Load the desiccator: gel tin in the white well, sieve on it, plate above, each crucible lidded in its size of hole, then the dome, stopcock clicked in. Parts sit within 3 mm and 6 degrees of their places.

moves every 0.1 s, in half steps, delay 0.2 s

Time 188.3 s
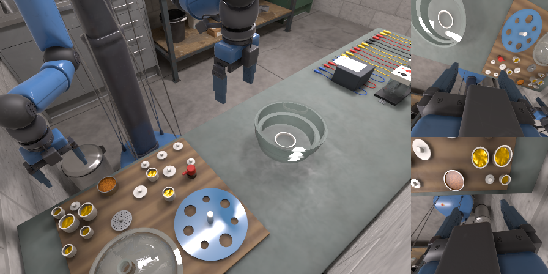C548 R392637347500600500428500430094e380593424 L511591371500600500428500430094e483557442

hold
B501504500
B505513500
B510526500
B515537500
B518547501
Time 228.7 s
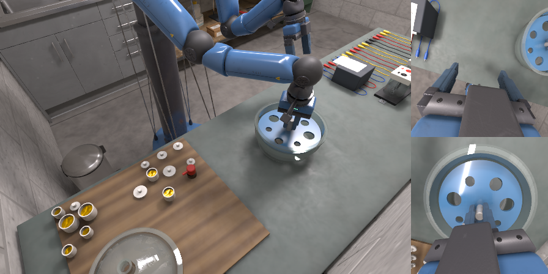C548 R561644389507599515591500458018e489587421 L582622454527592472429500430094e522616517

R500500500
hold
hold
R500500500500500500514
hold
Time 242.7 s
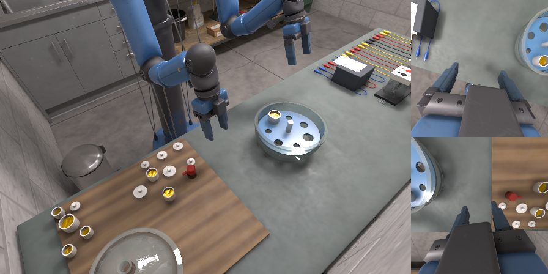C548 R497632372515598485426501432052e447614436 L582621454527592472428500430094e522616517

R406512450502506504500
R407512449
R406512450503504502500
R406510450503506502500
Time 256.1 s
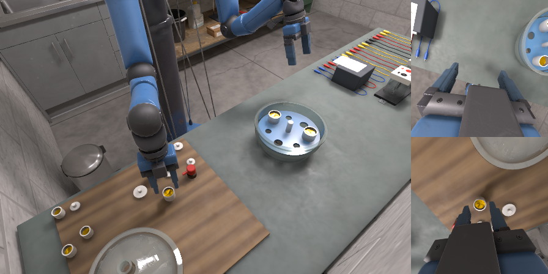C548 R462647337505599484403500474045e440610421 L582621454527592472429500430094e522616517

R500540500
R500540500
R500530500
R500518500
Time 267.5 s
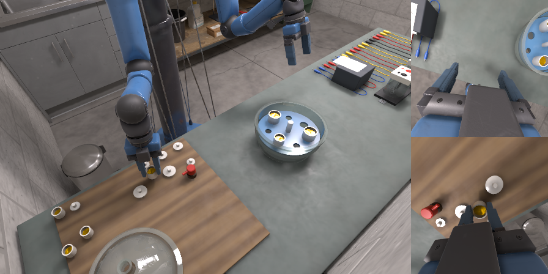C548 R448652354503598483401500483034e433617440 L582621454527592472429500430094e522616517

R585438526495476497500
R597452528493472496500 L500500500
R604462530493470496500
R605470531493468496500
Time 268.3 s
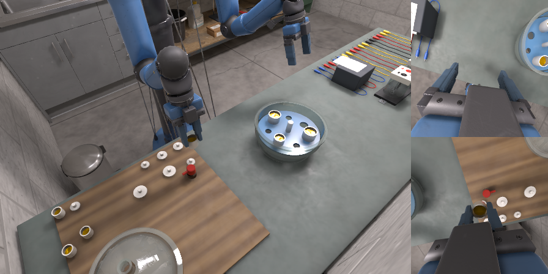C548 R485629365512597478414499448034e443615436 L582621454527592472429500430094e522616517

R608492535502468501500
R608494535503468502500
R607494536504468505500
R607494536506468506500
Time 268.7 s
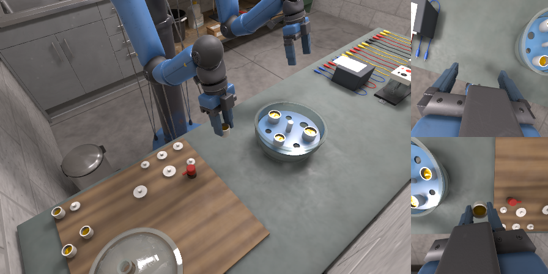C548 R508627372517597482430499429034e452612433 L582621454527592472429500430094e522616517

R605496535506468506500
R605496535504466505500
R606494534503466502500
R606494534502468501500
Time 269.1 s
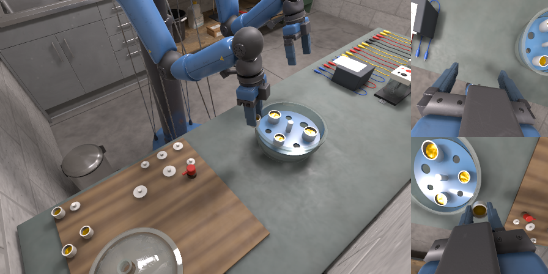C548 R532626380516598490449499414034e467606429 L582622454527592472429500430094e522616517

R606496534500468500500
R606498534499468497500
R602504531499470497500
R587516527501474498500
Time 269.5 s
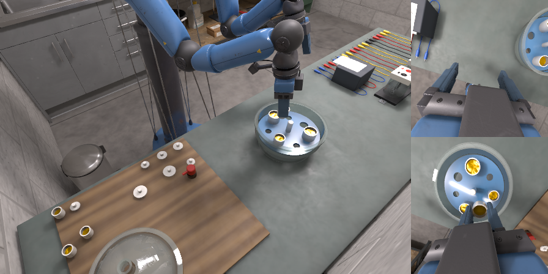C548 R555625388515599495473500404034e482596428 L582622454527592472429500430094e522616517

R565524520501480498500
R538526511499488497500
R514522504
R503514499
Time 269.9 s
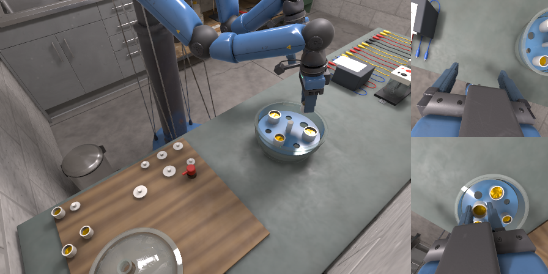C548 R574628394516599499492500400034e493586428 L582622454527592472429500430094e522616517

R498504499500500500500
hold
hold
R500500500
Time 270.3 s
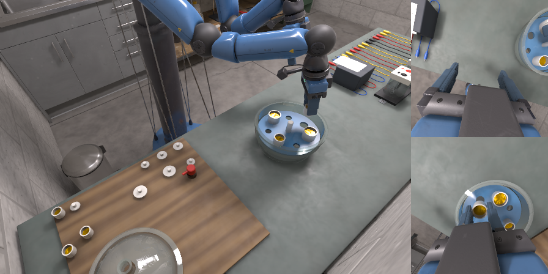C548 R576632395517599499494500400034e494585428 L582621454527592472429500430094e522616517

hold
hold
R500516500
R500534500
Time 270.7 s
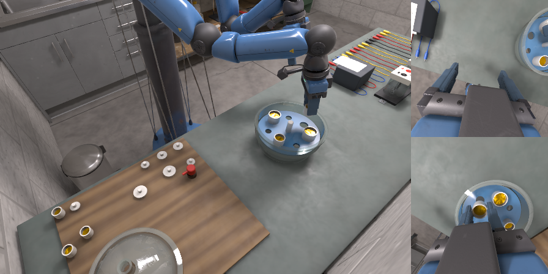C548 R576632395517599499494500400034e494585428 L582622454527592472429500430094e522616517

R500544500
R500544500
R500540500
R499532502
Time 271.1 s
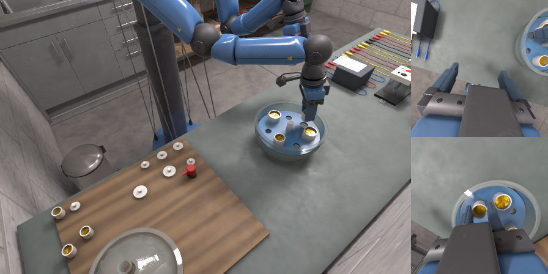C548 R576639394517599499494500400034e494586428 L582622454527592472429500430094e522616517

R499520502
R499512502
R500506500
hold
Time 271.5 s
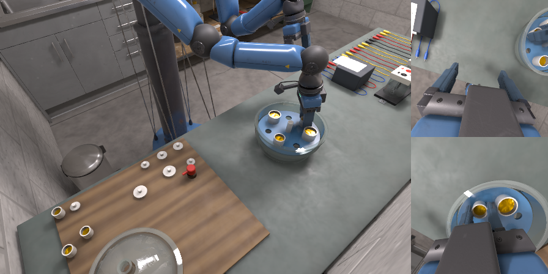C548 R576646395517599499494500400034e493586428 L582622454527592472429500430094e522616517

hold
R500500500500500500510
R500500500500500500507
hold
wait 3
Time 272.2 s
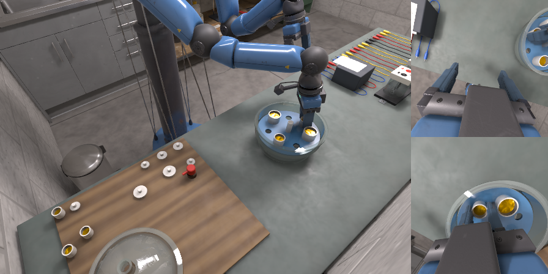C548 R576646395517599499494500400038e493586428 L582622454527592472429500430094e522616517

R500488500
R500466500
R489444496
R471426487500504500500
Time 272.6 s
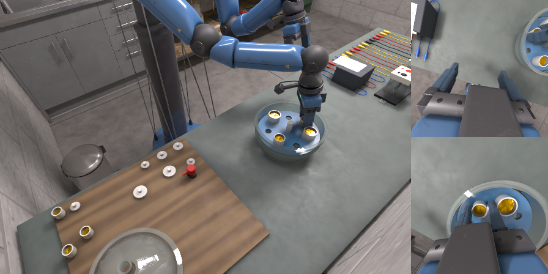C548 R576644395517599499494500400041e493586428 L582622454527592472429500430094e522616517

R447432472500508500500
R422456460502512501500
R402482453502514501497
R398496448500514500500
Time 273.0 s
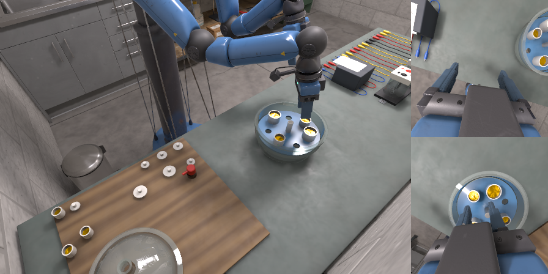C548 R568630390518598498490500400041e490590427 L582622454527592472429500430094e522616517

R398504448499514502500
R399510451501516503500
R399512451501516503500
R400514449499516502500
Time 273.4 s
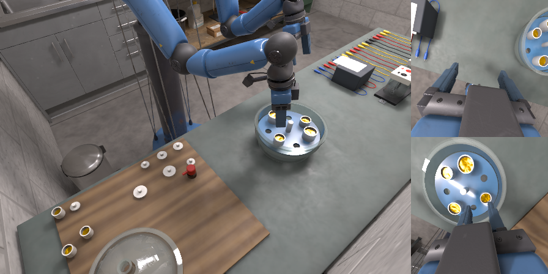C548 R546629379517598496479500402038e477599425 L582621454527592472428500430094e522616517

R398514448499514502500
R397514450500514500500
R399512451500516500500
R401512452499516502500
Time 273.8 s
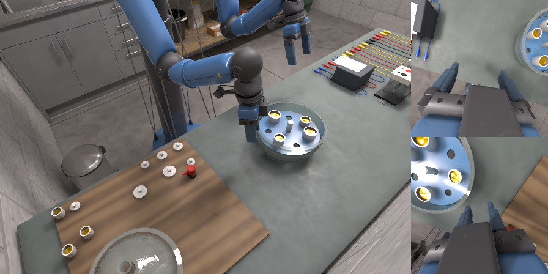C548 R524632368516598494468500405038e464605424 L582622454527592472428500430094e522616517

R402512450501514503500
R402512450502514501500
R401512452500514500500
R401512452499516502500
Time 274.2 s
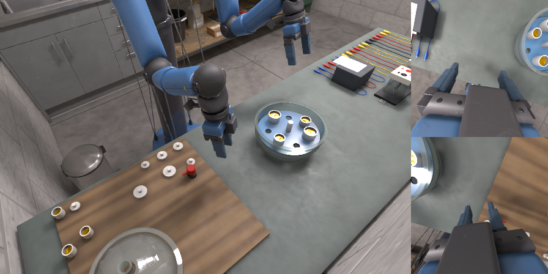C548 R502635357515599493458500409038e454608423 L582621454527592472429500430094e522616517

R402514450499516502500
R399514451499514502500
R399512451500514500500
R402512450500516500500
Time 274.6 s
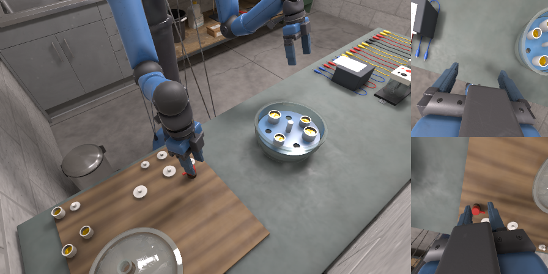C548 R480638346515599491448500415038e446609421 L582621454527592472428500430094e522616517

R402512450499516502500
R401512452499514502500
R402510450499514502500
R401510452500514500500
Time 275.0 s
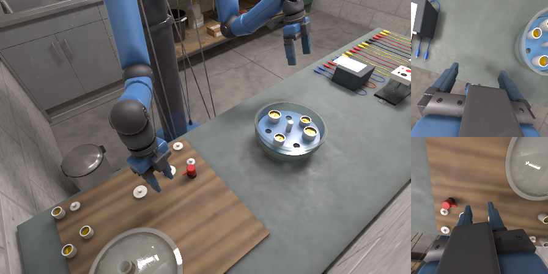C548 R458641336513599490438500421038e438608417 L582622454527592472429500430094e522616517

R401510452500516500500
R401512452499516502500
R402512450497514501500
R402512450499514502500
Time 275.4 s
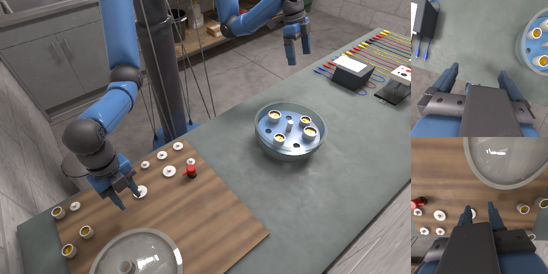C548 R436643325513599489430501429038e431605410 L582621454527592472428500430094e522616517

R412510456499514502500
R427506463499512502500
R444504473499508502500
R462502482500506500500
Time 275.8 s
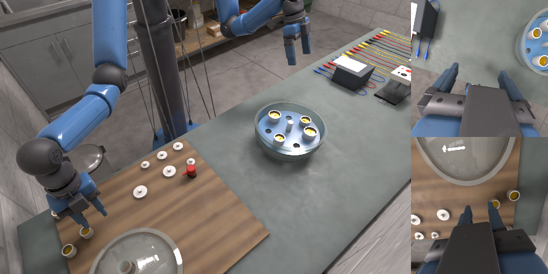C548 R416646315511599487423500436038e423599401 L582621454527592472428500430094e522616517

R478502489
hold
hold
hold
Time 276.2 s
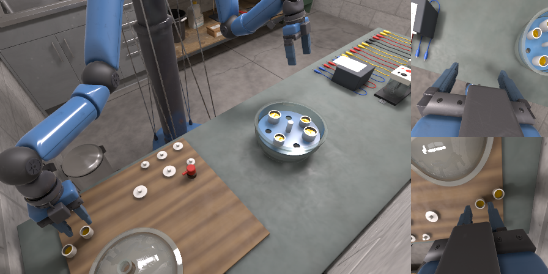C548 R408647311511599487421501439038e418594397 L582621454527592472429500430094e522616517

hold
hold
R500516500
R500532500
R500540500
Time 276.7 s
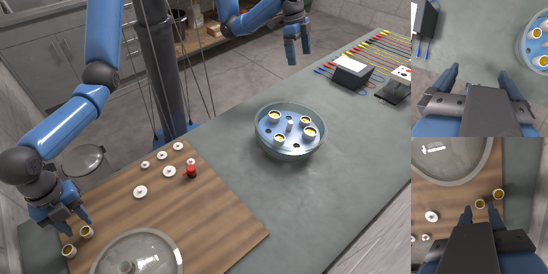C548 R409647311510599487421500439038e418594397 L582622454527592472429500430094e522616517

R500538500
R500530500
R500518500
hold
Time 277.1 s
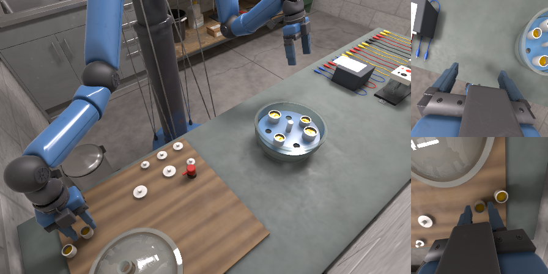C548 R409655311510599487421501439038e418594397 L582622454527592472429500430094e522616517

hold
R500500500499500502483
hold
hold
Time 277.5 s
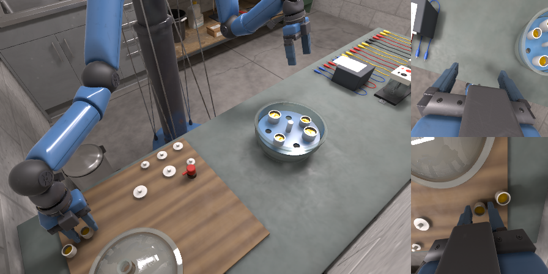C548 R409657311510599487421500439038e418594397 L582621454527592472429500430094e522616517

hold
hold
hold
hold
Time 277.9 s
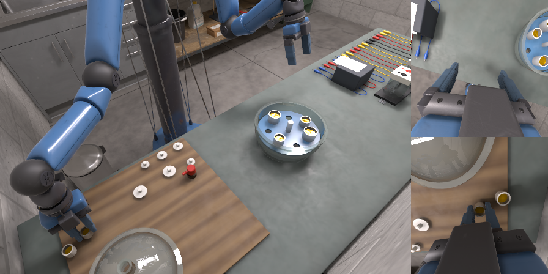C548 R409658311510599487421500439027e418594397 L582622454527592472429500430094e522616517

hold
R502480504
R510458506
R534450521500496500500
R562452537501494498500
R582462547501492498500
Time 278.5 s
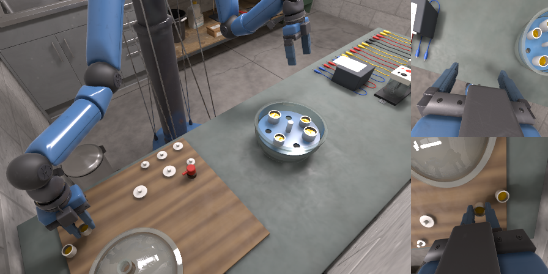C548 R410652312510599486421499439027e419595398 L582621454527592472429500430094e522616517

R588472551500490500500
R592480553500490500500
R593484554501490498500
R593486554503490499500
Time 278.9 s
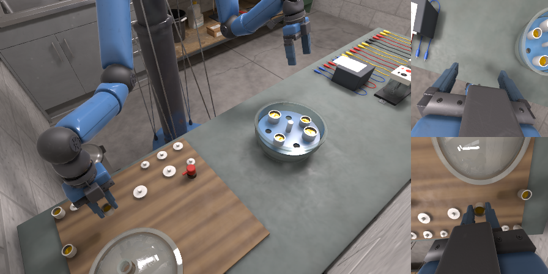C548 R428644322510599486425499434027e426603406 L582622454527592472429500430094e522616517

R593486554503490499500
R594486554501492498500
R592486553501492498500
R592484553500490500500
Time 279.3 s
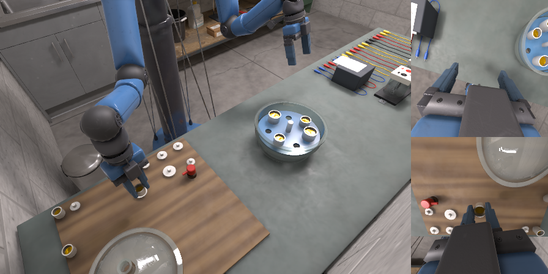C548 R448641334512599488430499429027e433608415 L582621454527592472429500430094e522616517

R592484553500490500500
R593484551501490498500
R592486553501490498500
R592484553501490498500
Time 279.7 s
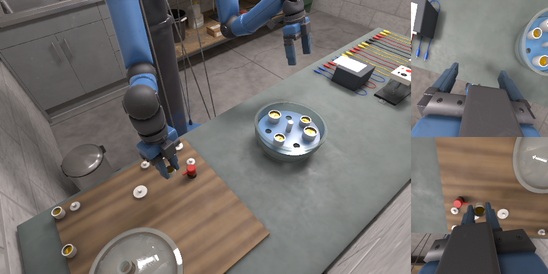C548 R468637345512599488435499424027e440611422 L582622454527592472429500430094e522616517

R592484553501490498500
R593484551500490500500
R593484551498490499500
R593484551499490497500
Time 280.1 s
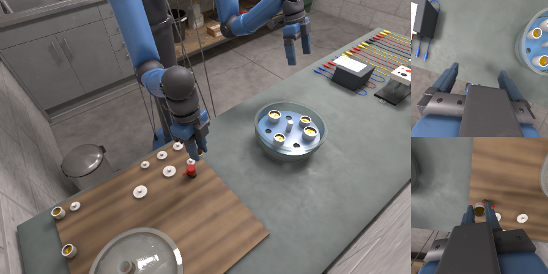C548 R489634357513599490441500420027e446611426 L582622454527592472429500430094e522616517

R592484553499490497500
R592484553498492496500
R590484552499492497500
R590484552501490498500
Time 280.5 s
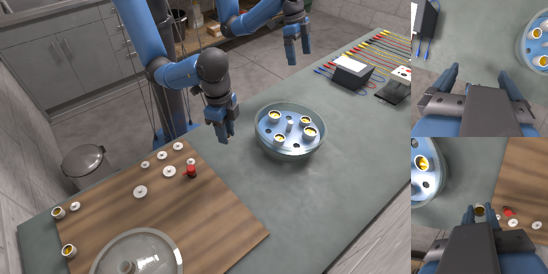C548 R509631368515598489447499415027e454610428 L582622454527592472429500430094e522616517

R592484553503490499500
R590488552502490501500
R584496551502490504500
R572508543502492501500
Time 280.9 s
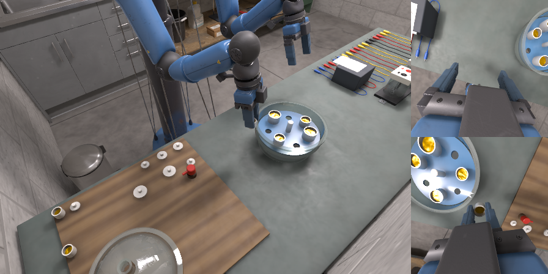C548 R529627380516598491453499412027e463607429 L582621454527592472429500430094e522616517

R556518531501494498500
R531522519
R512520507
R502512501500500500500
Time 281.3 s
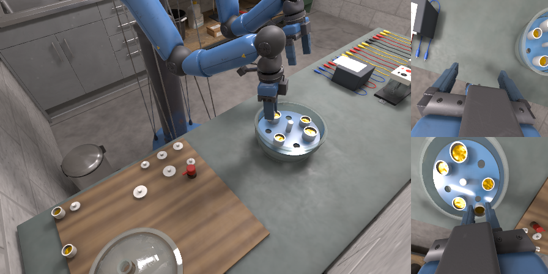C548 R544630388515599493457500409027e472604431 L582622454527592472429500430094e522616517

hold
hold
hold
hold
R499516502
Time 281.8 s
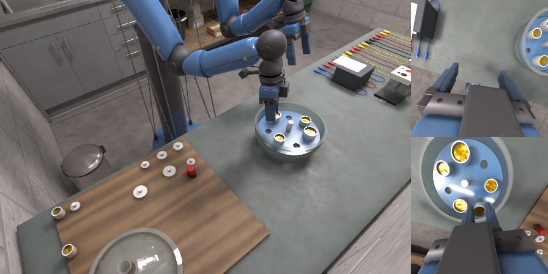C548 R545632389515599493457500409027e472604432 L582621454527592472429500430094e522616517

R499534502
R500544500
R500544500
R499540502
